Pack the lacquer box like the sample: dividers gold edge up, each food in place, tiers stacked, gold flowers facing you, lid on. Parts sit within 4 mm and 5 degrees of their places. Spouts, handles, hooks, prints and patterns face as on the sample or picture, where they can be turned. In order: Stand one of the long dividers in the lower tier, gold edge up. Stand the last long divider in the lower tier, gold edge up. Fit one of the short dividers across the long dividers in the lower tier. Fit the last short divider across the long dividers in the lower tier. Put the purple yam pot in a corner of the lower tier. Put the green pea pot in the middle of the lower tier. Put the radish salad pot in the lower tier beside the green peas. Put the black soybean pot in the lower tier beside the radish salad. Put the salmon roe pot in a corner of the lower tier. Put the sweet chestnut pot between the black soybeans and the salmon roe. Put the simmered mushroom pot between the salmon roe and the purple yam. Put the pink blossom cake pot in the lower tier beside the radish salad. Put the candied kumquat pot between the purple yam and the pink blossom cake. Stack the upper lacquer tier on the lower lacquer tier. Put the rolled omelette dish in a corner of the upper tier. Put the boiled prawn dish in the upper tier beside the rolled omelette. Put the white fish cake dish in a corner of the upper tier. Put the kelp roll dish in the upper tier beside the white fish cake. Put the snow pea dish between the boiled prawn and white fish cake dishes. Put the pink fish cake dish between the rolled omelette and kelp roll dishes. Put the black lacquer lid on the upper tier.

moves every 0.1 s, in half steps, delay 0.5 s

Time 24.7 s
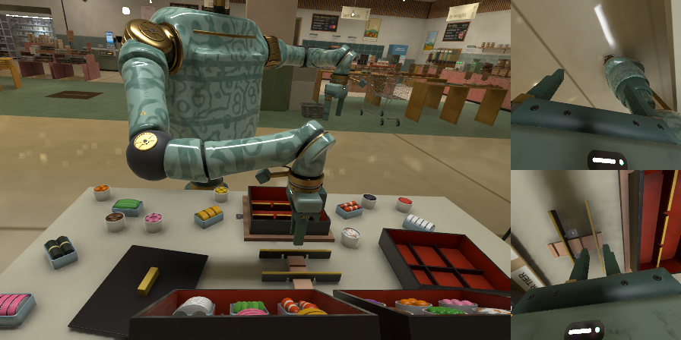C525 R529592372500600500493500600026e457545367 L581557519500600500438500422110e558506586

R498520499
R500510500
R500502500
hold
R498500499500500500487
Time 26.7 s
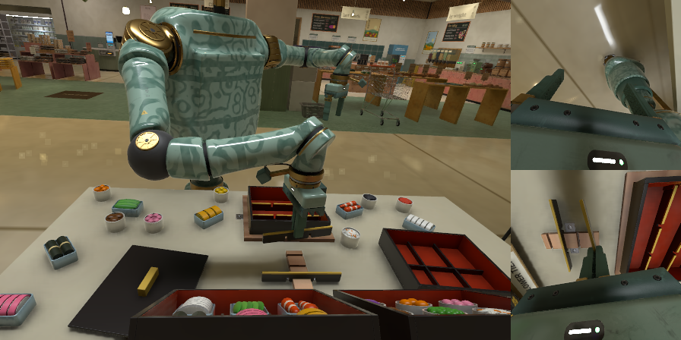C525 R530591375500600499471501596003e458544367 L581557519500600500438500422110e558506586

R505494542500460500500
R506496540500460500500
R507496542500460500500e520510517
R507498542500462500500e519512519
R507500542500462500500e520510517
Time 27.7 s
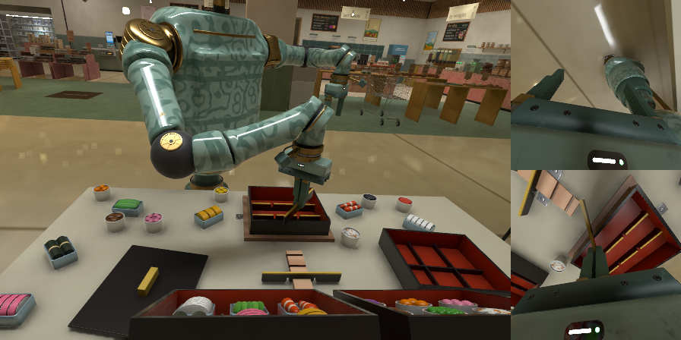C525 R533585396500600500414500551003e466546372 L581557519500600500438500422110e558506586

R506514534500462500500
R503520528500466500500
R501514515501480498500
hold
R500500500500500500500
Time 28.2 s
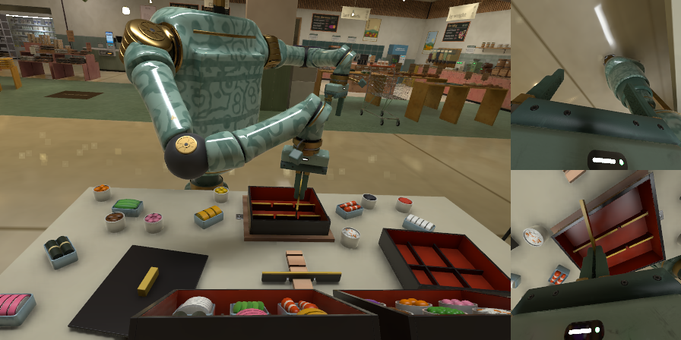C525 R535586407500600500402500518003e471549377 L581558519500600500438500422110e558506586

hold
hold
R499502502
R499506504
R497518501
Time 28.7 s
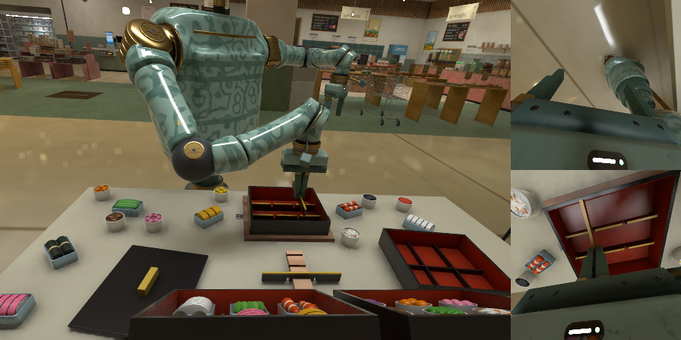C525 R536589412500600500400500494003e473552382 L581557519500600500438500422110e558506586

R498528499e489524520
R500532500
R499532502
R499530502
R498528499
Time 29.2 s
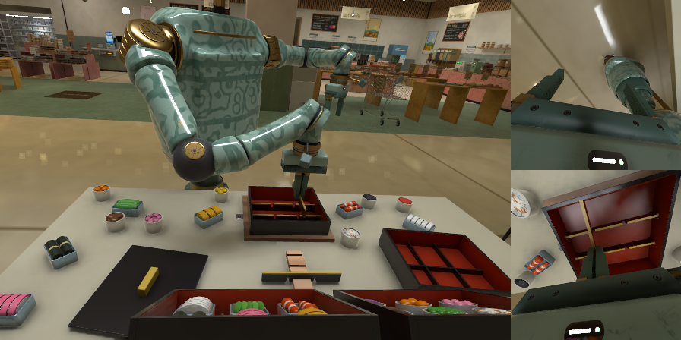C525 R536590413500600500400500494003e473552382 L581557519500600500438500422110e558506586

R499526497
R498524499
R500516500
R500508500
hold
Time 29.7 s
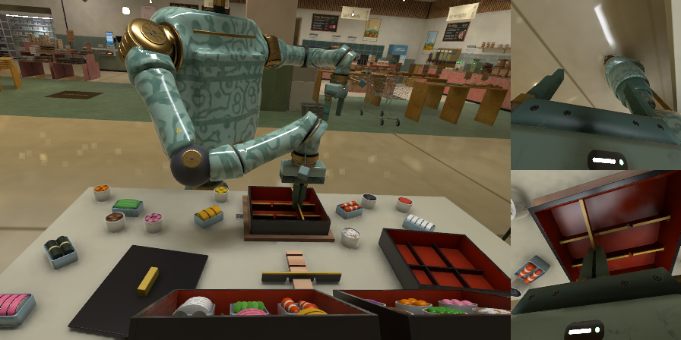C525 R536598413500600500400500494003e470558387 L581557519500600500438500422110e558506586

hold
R499500502500500500513
hold
R500500500
hold
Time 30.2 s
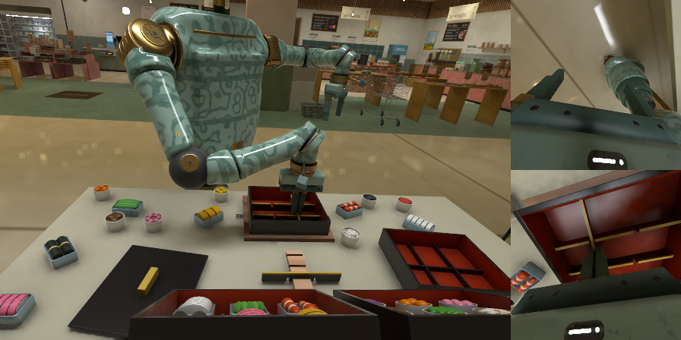C525 R536603413500600500400500494003e469560388 L581557519500600500438500422110e558506586

R500486500
R500464500
R498446499500496500500
R497440495500492500500e516470476
R499446485500484500500e510472476
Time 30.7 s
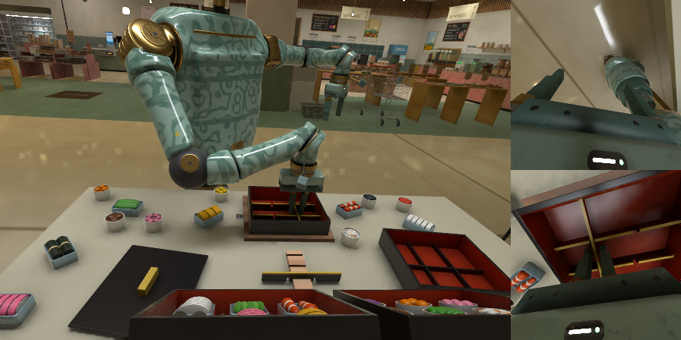C525 R536603413500600500400500494016e469560389 L581557519500600500438500422110e558506586

R497462470500472500500e501480477
R496476456500464500510e492480474
R496484450500462500500e489478469
R496488448500462500500e487482475
R496492448500462500500e486494485
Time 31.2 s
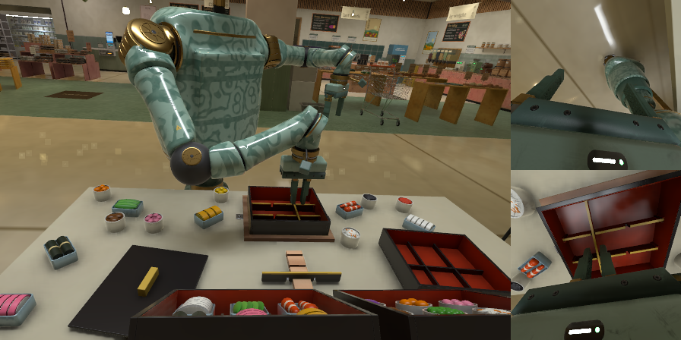C525 R536592412500600500401500490016e471556384 L581557519500600500438500422110e558506586

R496494448500462500500
R496496448498462499500
R496496448498462499500
R496498448500462500500
R496498448500462500500
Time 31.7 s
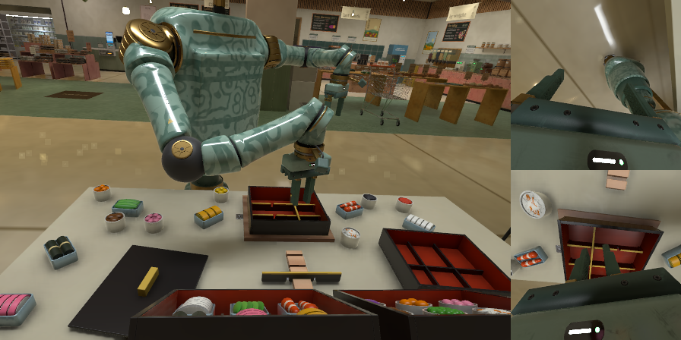C525 R535587400500600500409500458026e469550377 L581557519500600500438500422110e558506586

R494498448498464499500e489494490
R494498448498464499500e488490485
R496498448500462500500
R496498448500462500500
R496498448498462499500
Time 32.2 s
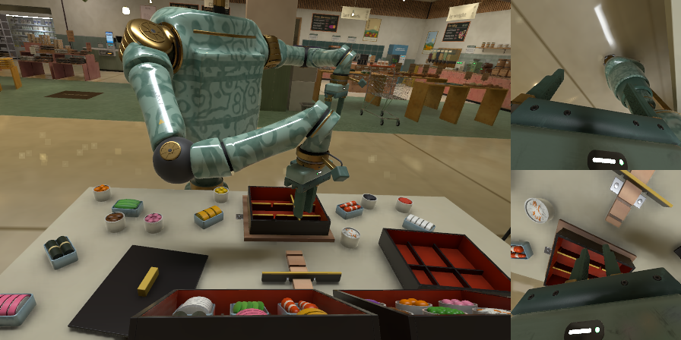C525 R534586386500600501430500429026e465550375 L581557519500600500438500422110e558506586

R496502448498462499500
R496504450499462497500
R496508450501462498500
R496514450500462500500
R497522459498464499500
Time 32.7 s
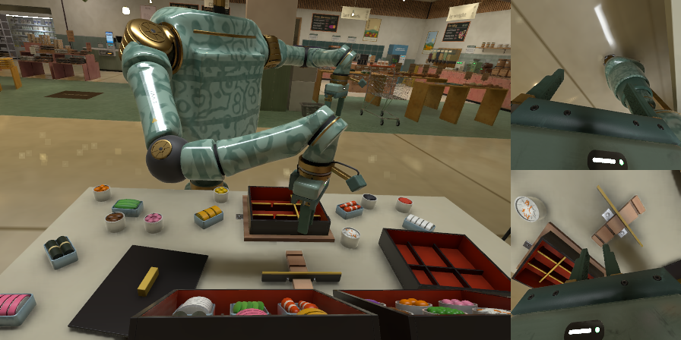C525 R533586371499600500461500408026e463549373 L581557519500600500438500422110e558506586

R497530470498466499500
R497526482498474499500
hold
hold
hold
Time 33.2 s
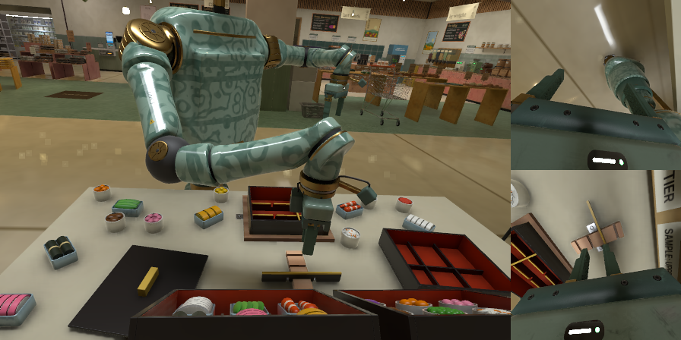C525 R532588358500600501492501400026e463549373 L581557519500600500438500422110e558506586

hold
R502514501
R501528503
R501534503
R499532502
R500530500
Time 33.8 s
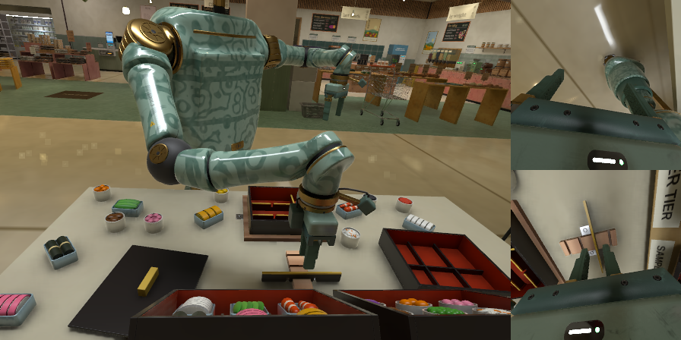C525 R532592355500600500506500400026e463550374 L581557519500600500438500422110e558506586

R500526500500500500487
R500518500
R499510502
hold
hold
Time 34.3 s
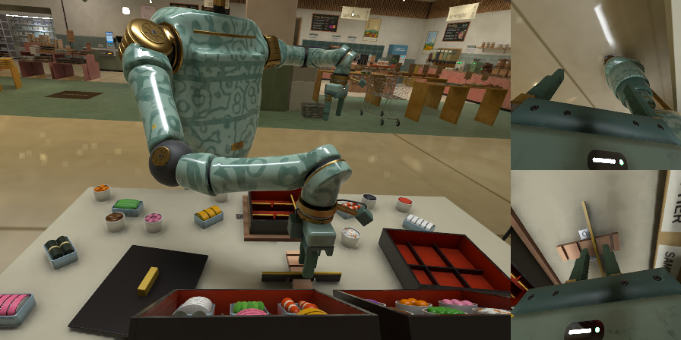C525 R532600356500600500506500400026e463553376 L581557519500600500438500422110e558506586

hold
R498498499500500500487
hold
R500500500
hold
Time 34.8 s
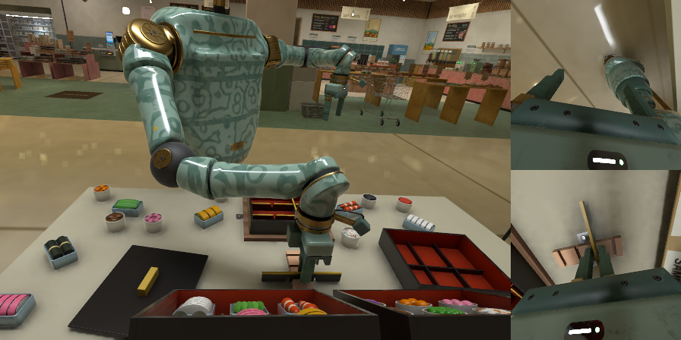C525 R532603356500600500506500400013e463553377 L581557519500600500438500422110e558506586

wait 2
R500476500
R499452502500502500500
R496444505500514500500
R495448515500526500500e500494494
R493456527500534500500
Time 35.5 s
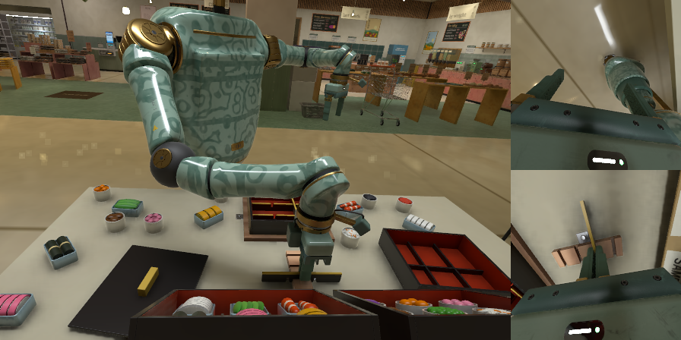C525 R532603356500600500506500400003e463553377 L581557519500600500438500422110e558506586

R491466539502538501500
R489474547502540501500
R489480551502540501500
R489488553501540503500
R488492555501540503500
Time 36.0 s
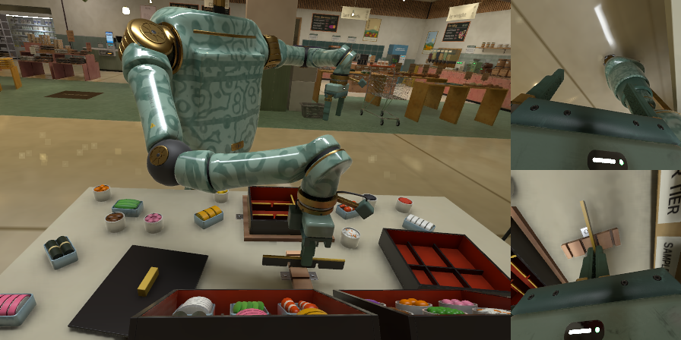C525 R532592358500600499493500400003e462552375 L581557519500600500438500422110e558506586

R486494554502540501500
R486494554502540501500
R488496555502540501500e495496496
R488496555500540500500e496498499
R488498555500540500500
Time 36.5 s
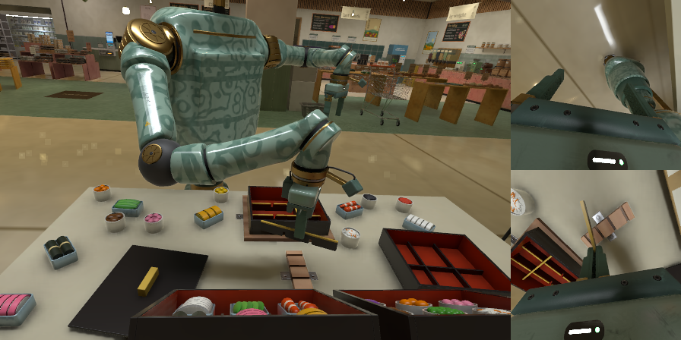C525 R529586371500600499458499409003e459550372 L581557519500600500438500422110e558506586

R486498554502538501500
R486498554502538501500
R488498555502540501500
R488498555502540501500
R489500553502540501500
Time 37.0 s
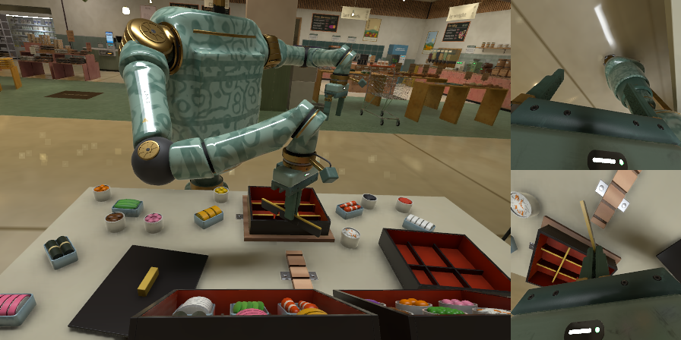C525 R526585384500600500430500428003e457549371 L581557519500600500438500422110e558506586

R487504553500540500500e513502504
R487508553500540500500e514506509
R489516545502536501500
R493520534502532501500
R496514520500520500500
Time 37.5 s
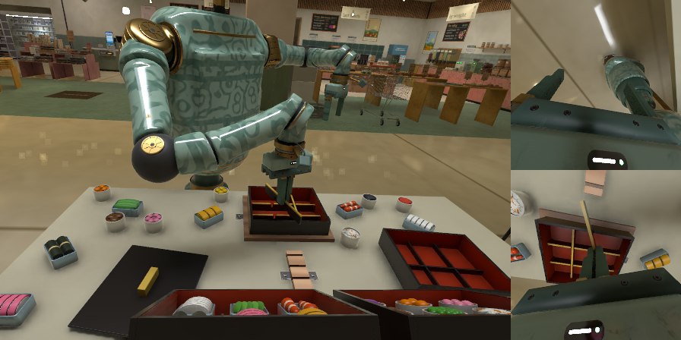C525 R522585400500600500408500461003e459546369 L581557519500600500438500422110e558506586

R497504508500506500500
hold
hold
R500504500
R498508499
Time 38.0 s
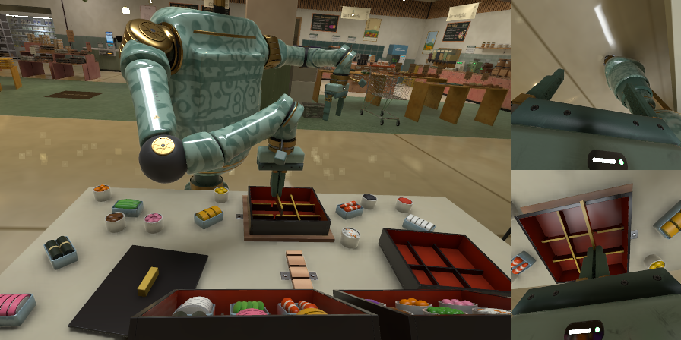C525 R520588411500600500400500491003e461548371 L581557519500600500438500422110e558506586

R498518499
R498528499
R500532500
R499532502
R500530500
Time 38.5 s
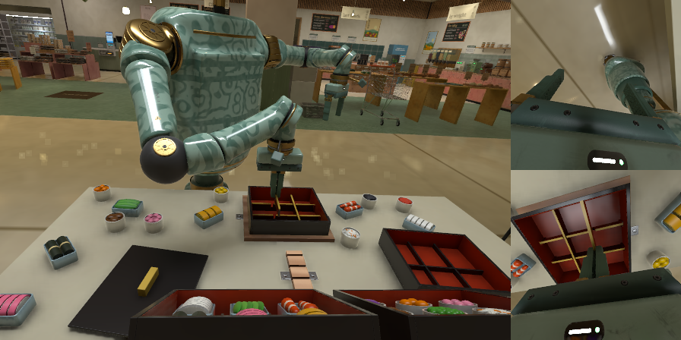C525 R520589412500600500400500493003e461549372 L581557519500600500438500422110e558506586

R498528499e488522517
R498526499
R500524500
R500518500
R500510500
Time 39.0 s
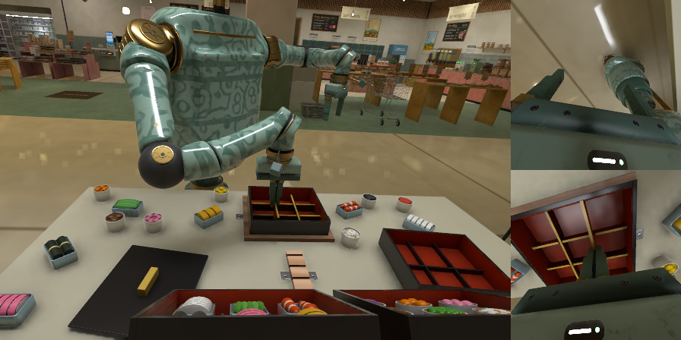C525 R520596412500600500400500493003e458553375 L581557519500600500438500422110e558506586

hold
hold
hold
R500500500
hold
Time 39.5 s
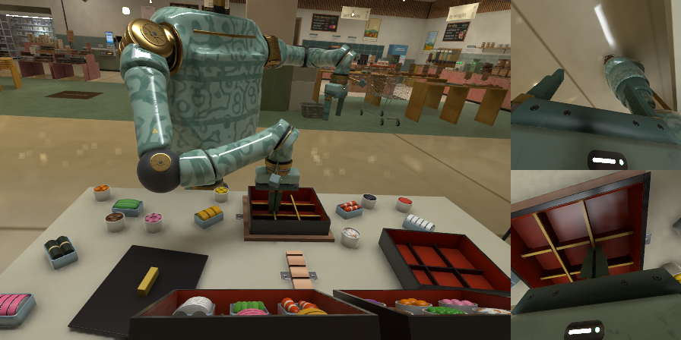C525 R520603412500600500400500493003e456558378 L581557519500600500438500422110e558506586

hold
hold
R500500500500500500513
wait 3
R497490501
R497470501
R498452499
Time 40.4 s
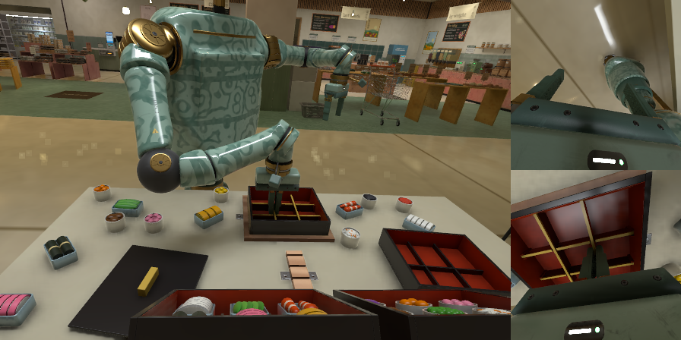C525 R520603411500600500400500493016e456558378 L581557519500600500438500422110e558506586

R495438496
R482440485
R458456463e465468461
R436472445500500500540e430478462
R423486434500500500540e406480465
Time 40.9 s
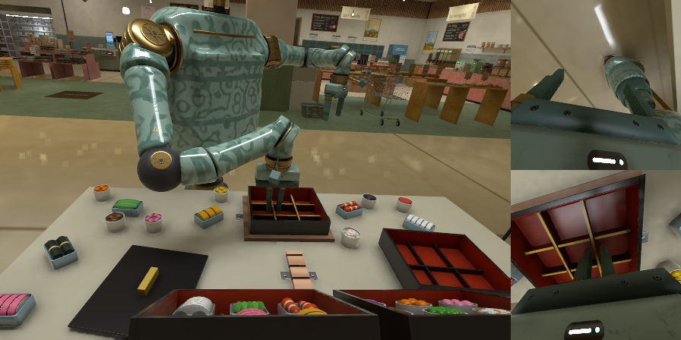C525 R520599412500600500400500493016e457556377 L581557519500600500438500422110e558506586

R416494428499500502526e394478471
R415498425e389476480
R415498425
R415500427
R416500428
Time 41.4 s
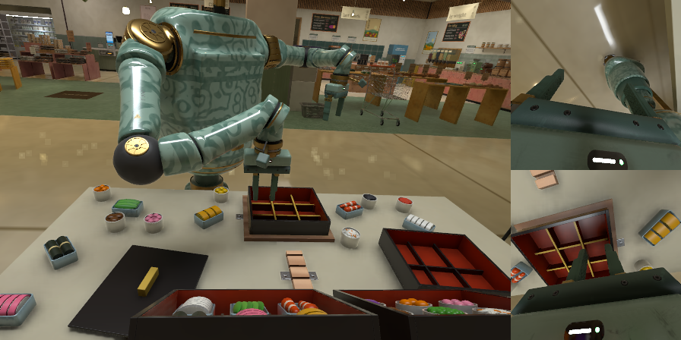C525 R510587403501600500400501493048e451547367 L581557519500600500438500422110e558506586

R417500426
R417500426
R416500428
R418500429
R419498427
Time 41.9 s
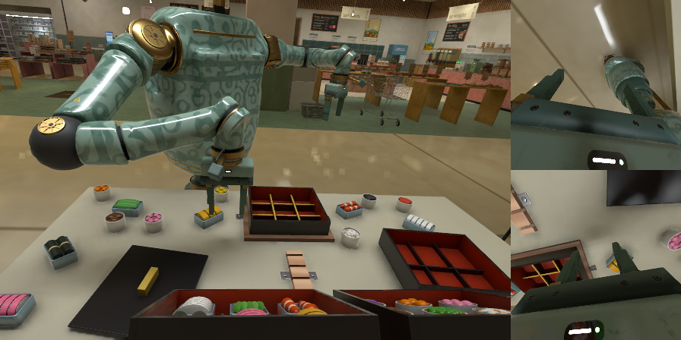C525 R487587383500600500400500493059e421540362 L581557519500600500438500422110e558506586

R419498427
R419498427
R417498426
R417498426498498499500
R418498429
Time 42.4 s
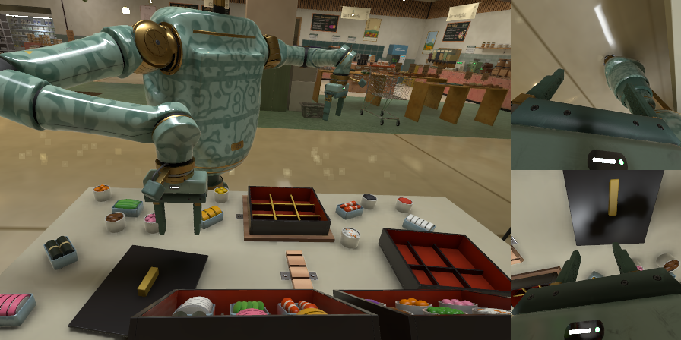C525 R465587364500600500400500494059e396517364 L581557519500600500438500422110e558506586

R418500429
R417500426500500500500
R417500426
R416500428
R416502428
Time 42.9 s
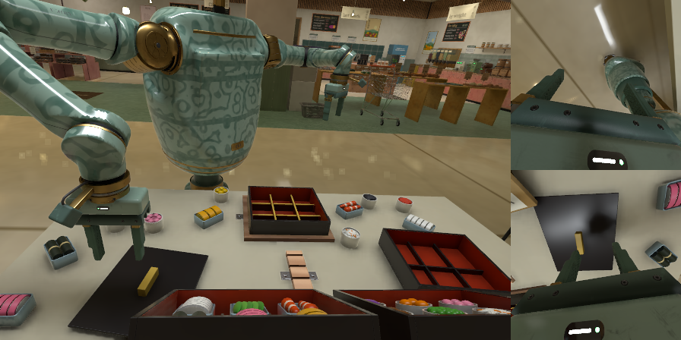C525 R440587342500600500400500493059e389488369 L581557519500600500438500422110e558506586

R418506429
R421516432
R435526443
R458534463
R478532482
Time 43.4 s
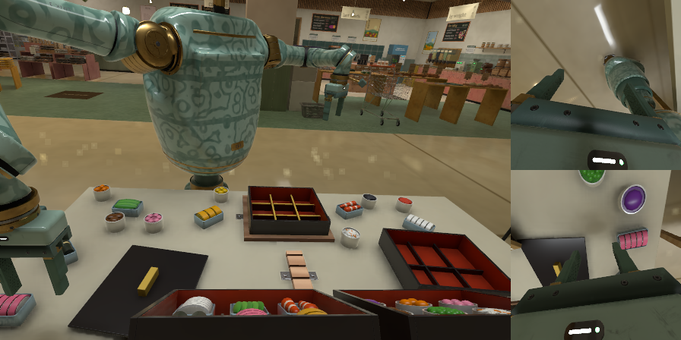C525 R418587323500600500400500493059e387486370 L581557519500600500438500422110e558506586

R491518495
R498506499
hold
hold
R499514502
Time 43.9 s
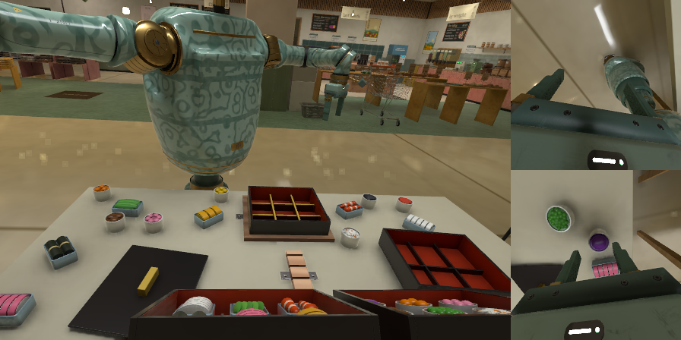C525 R404593311500600501400500493059e388495368 L581557518500600500438500422110e558506586

R499526502
R499528502
R500520500500500500492
R500514500
R500508500
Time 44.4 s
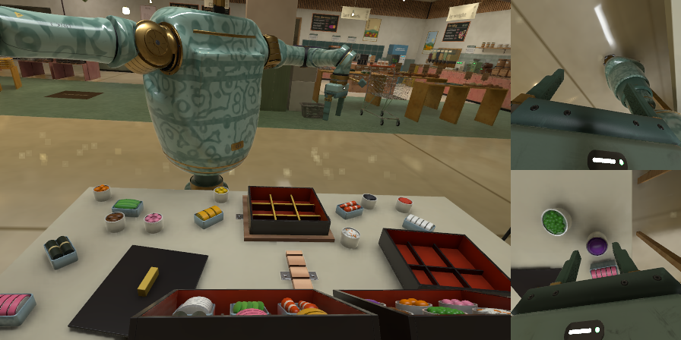C525 R403596310500600500400500493059e388498367 L581557519500600500438500422110e558506586

hold
hold
R500500500500500500491
hold
hold
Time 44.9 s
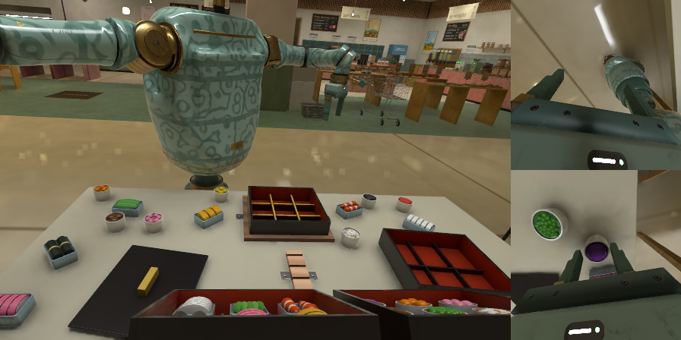C525 R403601310500600500400500493051e389502367 L581557519500600500438500422110e558506586

hold
R501474503
R504448506
R518428521
R537424542
R556438561
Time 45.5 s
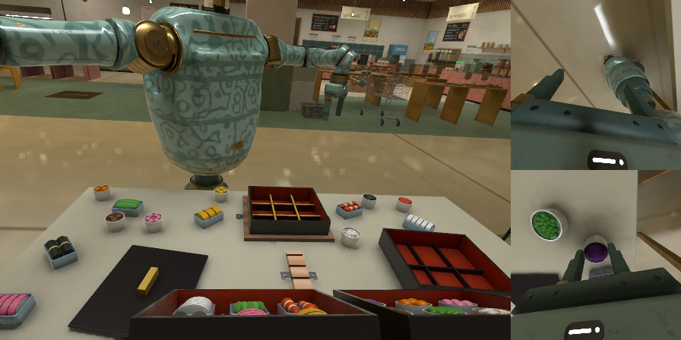C525 R403601310500600500400500493044e389502367 L581557519500600500438500422110e558506586

R570458576
R576478582
R577490585
R579498585
R580500588
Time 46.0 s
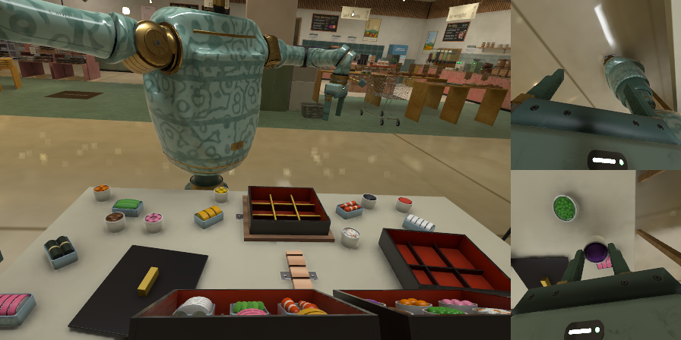C525 R408586316500600500400500493044e387490370 L581557519500600500438500422110e558506586

R579500587
R577498585
R577498585
R577498585
R579500585
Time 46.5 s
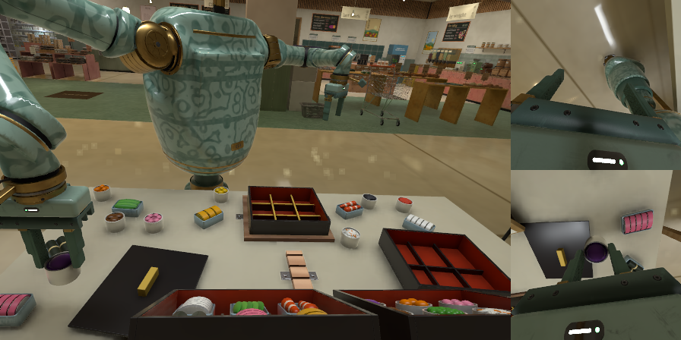C525 R429582338500600500400500493044e388478373 L581557519500600500438500422110e558506586

R577500585
R575498584502502501500
R572498581502504501500e523714499
R575500580e564696504
R582498582e598648497
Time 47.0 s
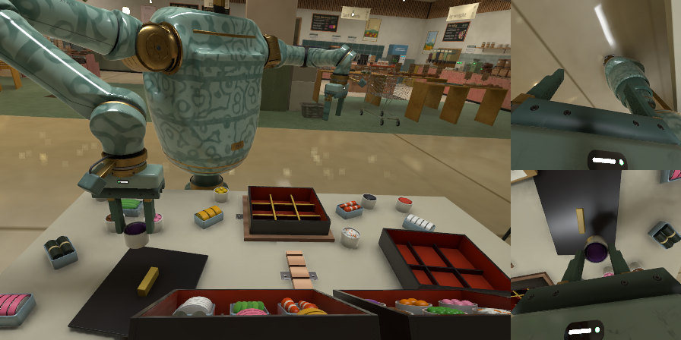C525 R450581360500600499400500493044e391483368 L581557519500600500438500422110e558506586

R582498584e618606495
R580498583
R580498583501500498500
R578496583
R578496583e634524509
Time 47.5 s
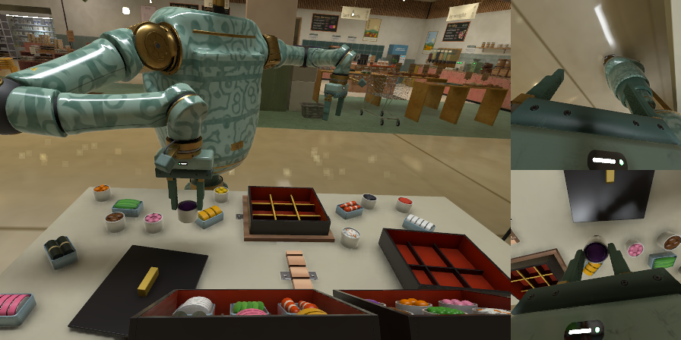C525 R470581382500600501400500495044e397526365 L581557518500600500438500422110e558506586

R577498585
R575504584502502501500e625502523
R575510580
R560524566
R545538549
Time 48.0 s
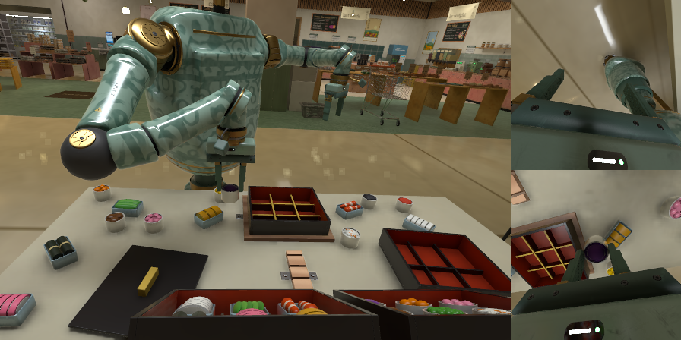C525 R492581404500600500400500494044e431544364 L581557519500600500438500422110e558506586

R523548525
R506548508
R497530501
hold
hold
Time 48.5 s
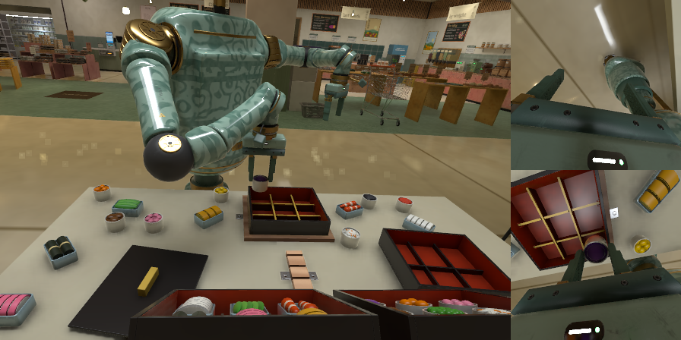C525 R512586425499600499400499494044e464549373 L581558519500600500438500422110e558506586

R498500499
hold
R497502501
R497508503500498500500e492512510
R497518501
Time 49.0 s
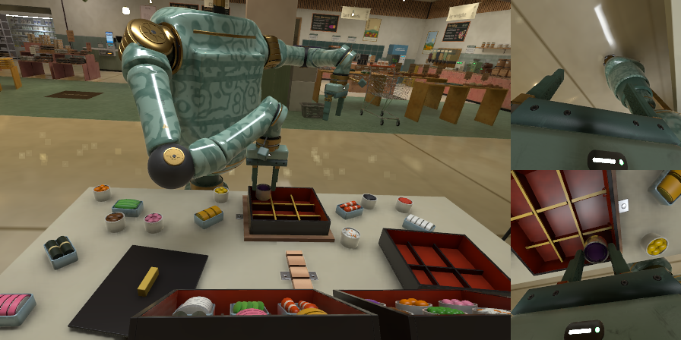C525 R513592426500600500400500494044e462554377 L581557519500600500438500422110e558506586

R500526500
R500526500
R498522499
R498514499
R500508500
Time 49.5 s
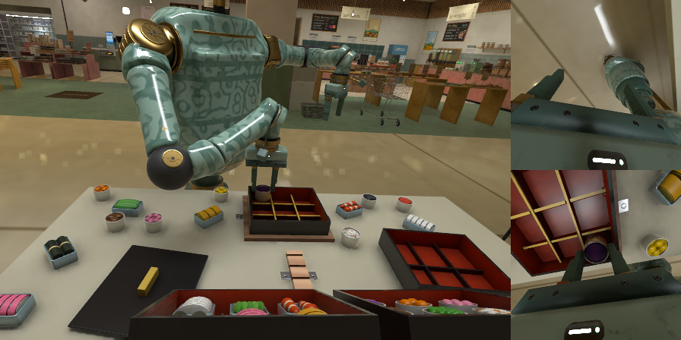C525 R512594426500600500400500493044e460557379 L581557519500600500438500422110e558506586

hold
hold
R500502500500500500503
hold
R497500501499500502500
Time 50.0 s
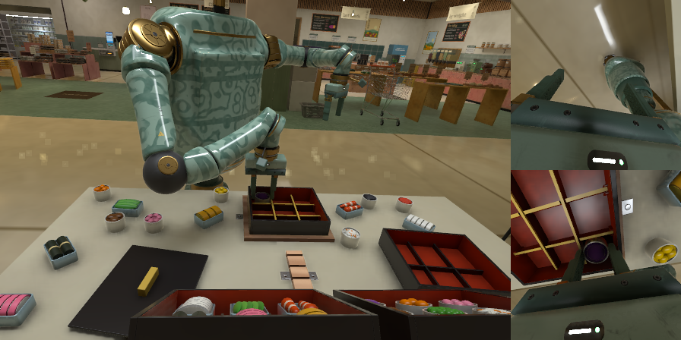C525 R512599426500600500400500493044e457560381 L581557519500600500438500422110e558506586

R497494501499500515500
R499490502499500527500
R502488501498500533500
R497488501497500535500
R494488500498500537500e566444492
R492486499499500534500e554448495
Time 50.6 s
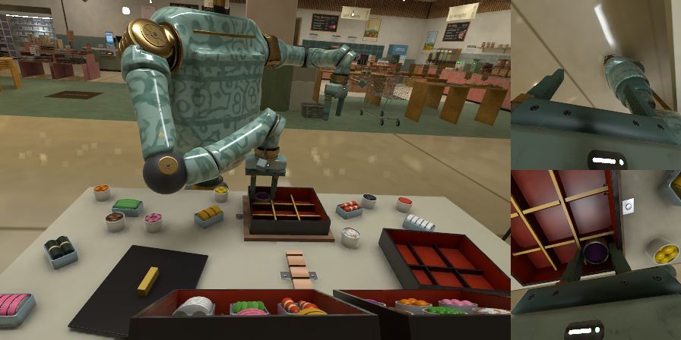C525 R512599426499600500400499493047e457560381 L581557519500600500438500422110e558506586

R496470501499500515500
R498452499500500494500
R490450484502500482500
R482458467502500475500
R468472443502500469500e409510451
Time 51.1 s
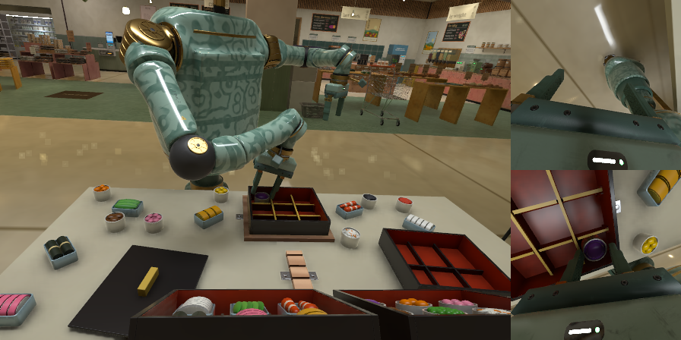C525 R511597426467594498406467494047e476546379 L581557519500600500438500422110e558506586

R455484426501500465512
R447494417501500466500
R444500414501500473500
R439502412501500485500e357504486
R433502408e372486491
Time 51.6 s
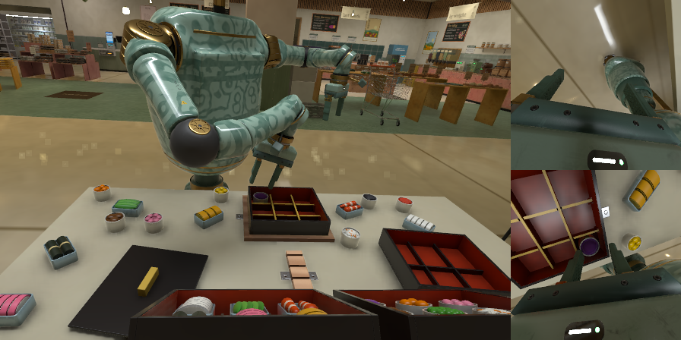C525 R509586421478597498403478493047e467541369 L581558519500600500438500422110e558506586

R433502408
R433504408
R433502408
R433502408
R433502408498500499500
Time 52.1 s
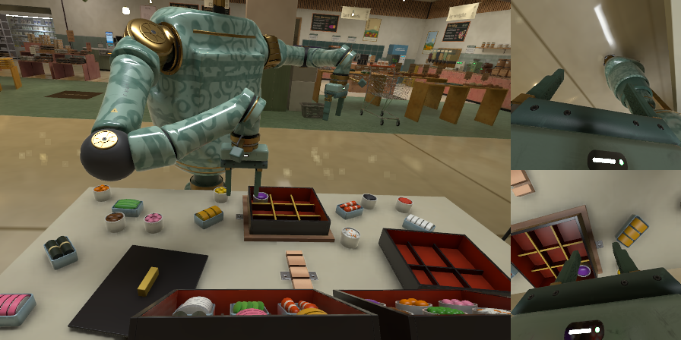C525 R496585402500600501400500493059e436544363 L581557519500600500438500422110e558506586

R433500408
R435500409497498501500
R435500409
R435502409
R435502409
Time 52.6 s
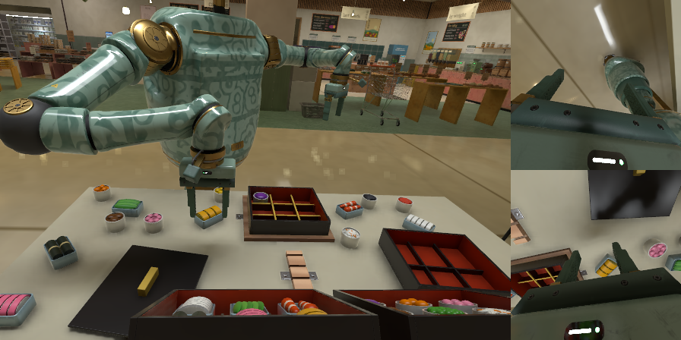C525 R478586377500600501400500494059e407531363 L581557519500600500438500422110e558506586

R435500409
R435500411
R433500408
R433502408
R433502408
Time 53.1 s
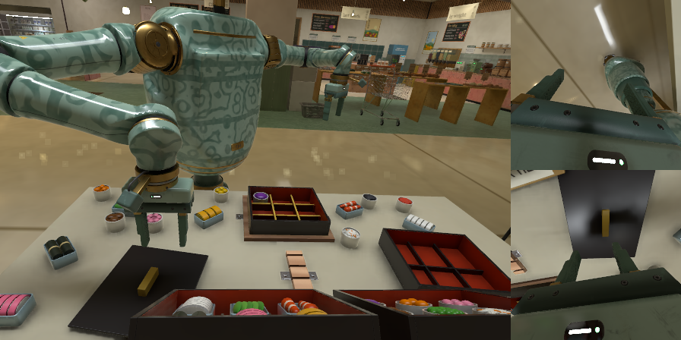C525 R459586350500600500400500493059e392505365 L581557519500600500438500422110e558506586

R435502409
R435502409
R435506409498500499500
R437514412
R443526424
